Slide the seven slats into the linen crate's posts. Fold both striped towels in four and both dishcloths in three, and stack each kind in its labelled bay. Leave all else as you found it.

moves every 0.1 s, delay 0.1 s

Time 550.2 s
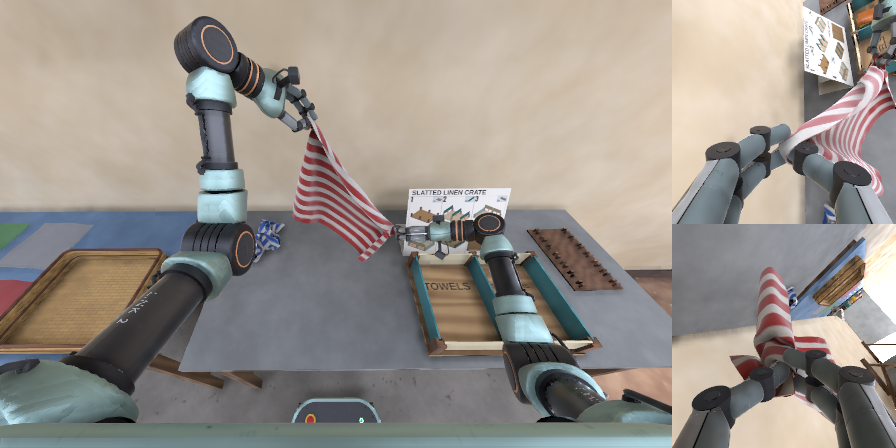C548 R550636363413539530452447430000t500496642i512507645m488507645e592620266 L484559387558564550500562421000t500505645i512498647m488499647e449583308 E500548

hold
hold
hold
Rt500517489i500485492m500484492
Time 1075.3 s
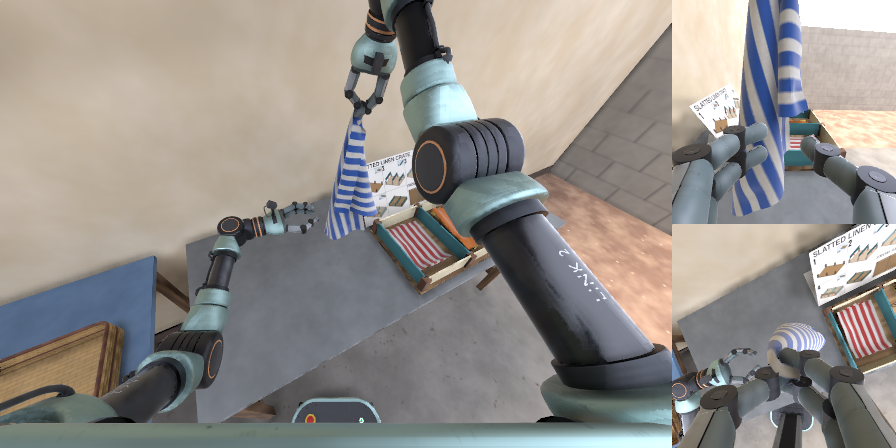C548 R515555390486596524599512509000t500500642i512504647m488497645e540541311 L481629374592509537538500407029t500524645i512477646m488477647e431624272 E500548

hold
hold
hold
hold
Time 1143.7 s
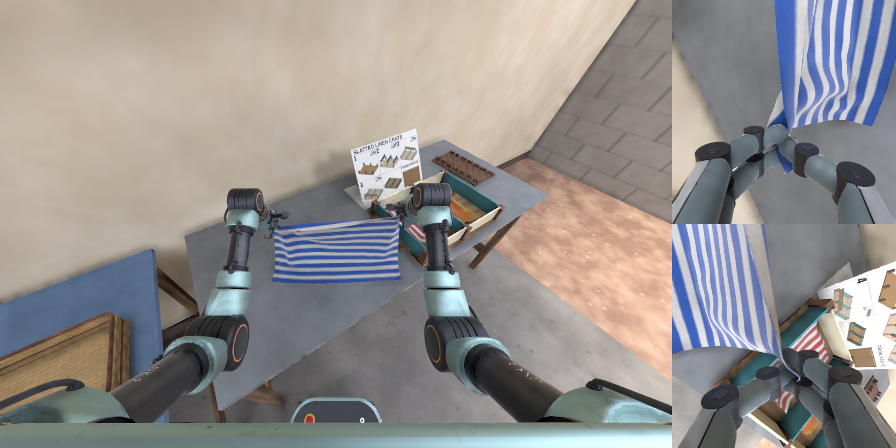C548 R557642385498585553500447585000t500501642i512503648m488499646e559620279 L444652381501590543500543409000t500504643i512494644m488494646e443620280 E500548

R504517526503501499500 L496517526505500501500
R503518526504501500500 L496517525506500501500
R503518526505500500500 L496519525507499500500
R503519525505500499500 L497519524507499500500
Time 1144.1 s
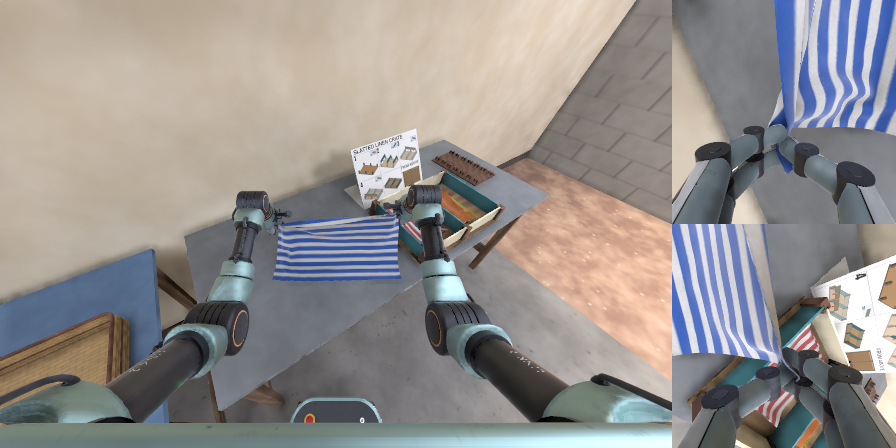C548 R558650397498583556501444583000t500501642i512504648m488499646e559616285 L444659392501588548500548412000t500504643i512494644m488494646e443616285 E500548

R503519525505500499500 L497520523508500501500
R503519524506500500500 L496520523508500501500
R503515518505500500500 L496517518507500501500
R503511512504501500500 L496510512505500501500
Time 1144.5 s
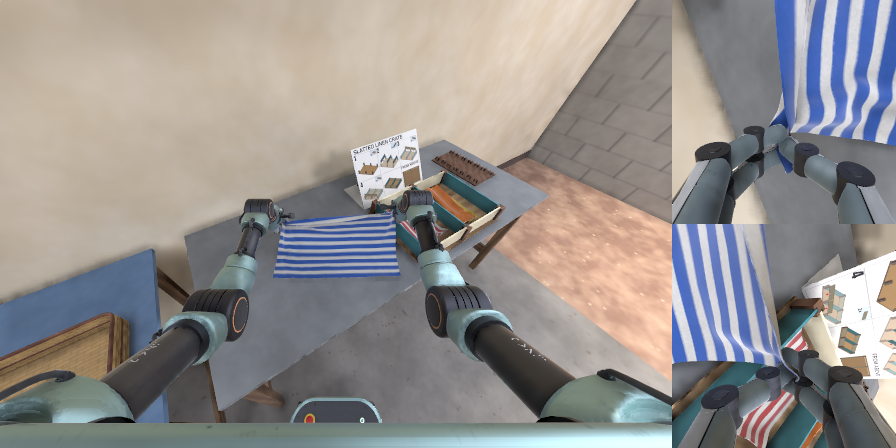C548 R558659407498579562500438579000t500501642i512504648m488499646e560610291 L444668402501583556501556417000t500504643i512494644m488494646e442611290 E500548

R503504506 L496505505503500501500
hold
hold
hold
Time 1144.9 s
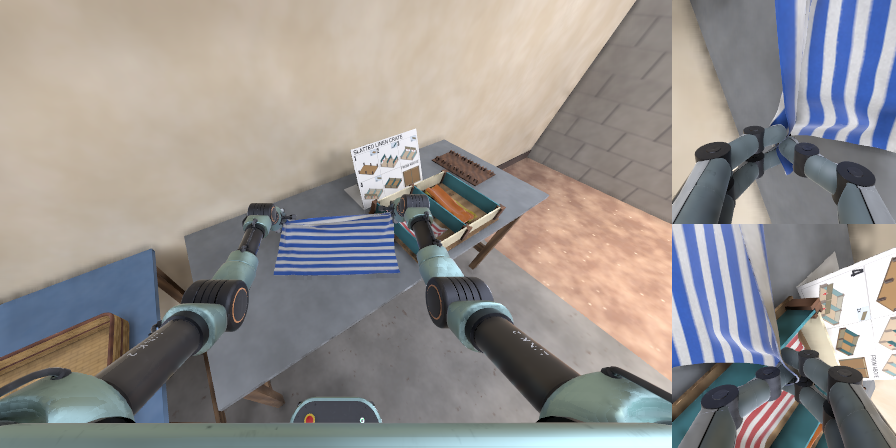C548 R558663410498577564501436577000t500501642i512504648m488499646e559608294 L444672406501580560500560420000t500504643i512494644m488494646e442609292 E500548

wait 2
R503500497 L496500497
R503502493 L496502494498500501500
R502504487500499499500 L496505490496500501500
R502505482 L496506487495500501500
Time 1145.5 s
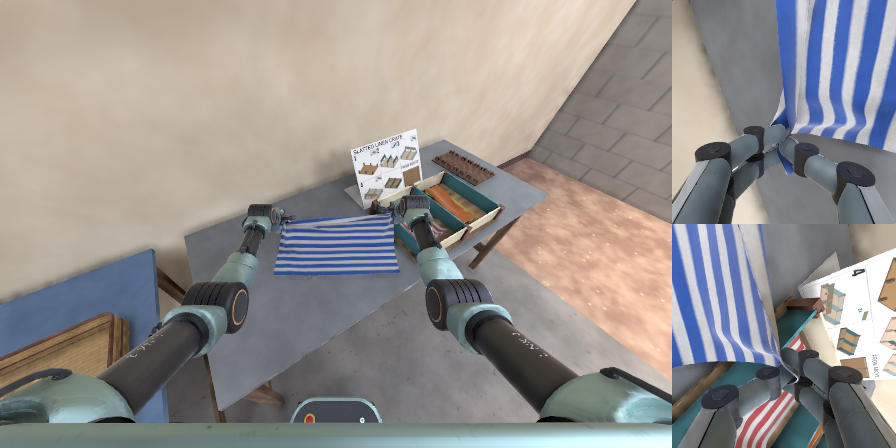C548 R558663409498577564501436577000t500501642i512504648m488498646e559609292 L444672405501581559500559419000t500504643i512494644m488494646e442609292 E500548

R502506476 L496506482494500501500
R503505472 L496504479493500501500
R503506469 L497504478492500501500
R503506471 L497505479491500500500
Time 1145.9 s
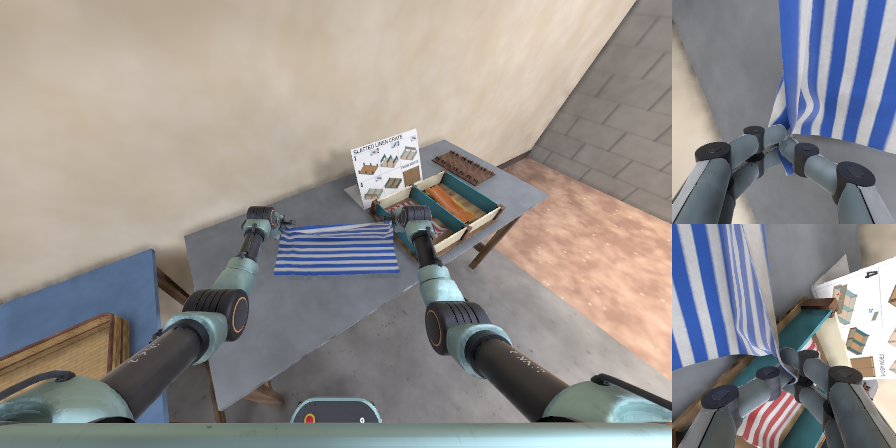C548 R558666400498577564500436577000t500501642i512504648m488498646e559618283 L444675398501585552500552415000t500504643i512494644m488494646e442613289 E500548

R503509472 L496507480491500500500
R502513473499500500500 L496509481491500501500
R502515474 L496511482492500501500
R503517476499500500500 L497511483492500501500
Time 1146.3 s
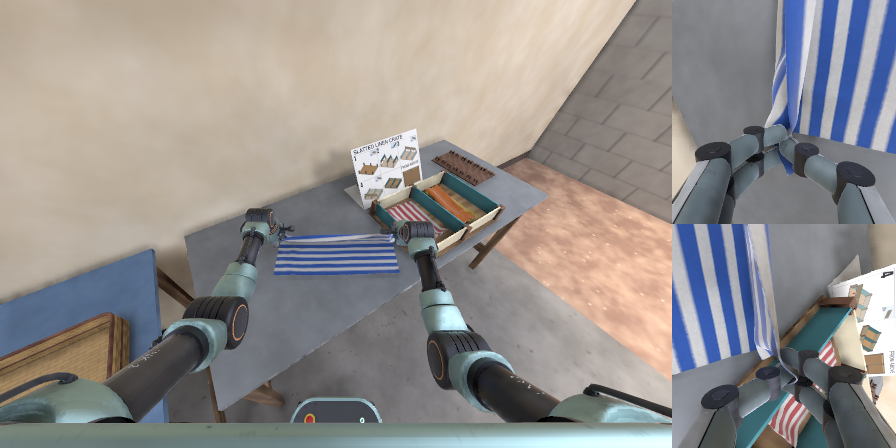C548 R558671388498577564500436577000t500501642i512504648m488498646e559625271 L444679389501591541500541409000t500504643i512494644m488494646e442615286 E500548

R503519478499500499500 L496512484491500501500
R503521479499501499500 L496513484491500501500
R502523480499501500500 L496514485491500501500
R502524482498500500500 L496515487490500501500
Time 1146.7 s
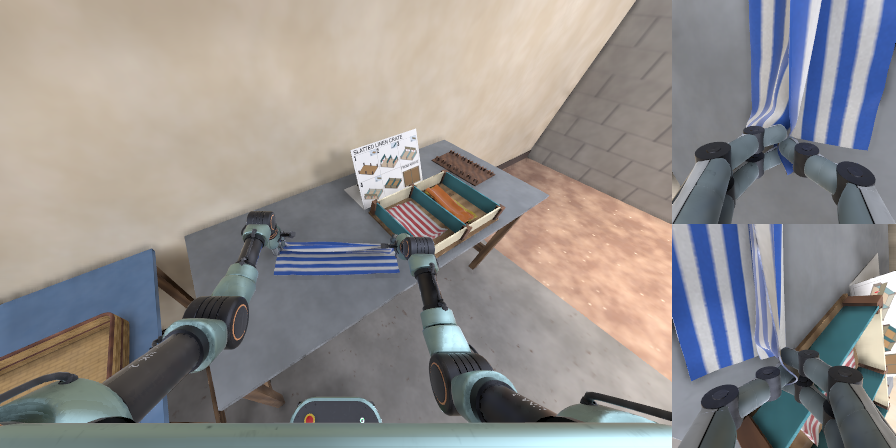C548 R558679379499578562500438578000t500501642i512504648m488498646e559629263 L444684383501595530500530405000t500504643i512494644m488494646e442614287 E500548

R502522485 L496513491491500500500
R503519489 L496511492492500500500
R502515492499500500500 L496508494495500501500
R502509494 L497505496497500501500
